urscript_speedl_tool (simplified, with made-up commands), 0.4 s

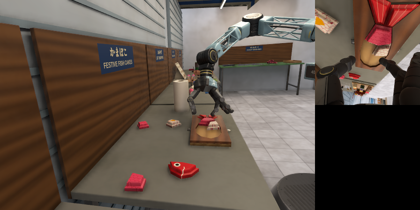R 211 285 890, -15 92 -37, 99 12 -11, 68, tips 0 -46 175, 30 124 158, 0 45 178, -30 124 158. Base. Camera 1127, -2 26 97, 100 7 0

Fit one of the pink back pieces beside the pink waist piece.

speedl(in_tool([0.039, -0.204, 0.008, 0.21, 0.55, -0.88]), a=5)
rq_move(141)
set_thumb([0.000, 0.000, 0.000])
set_index([0.000, 0.000, 0.000])
set_middle([0.000, 0.000, 0.000])
set_ring([0.000, 0.000, 0.000])
set_base([0.000, 0.000, 0.000])
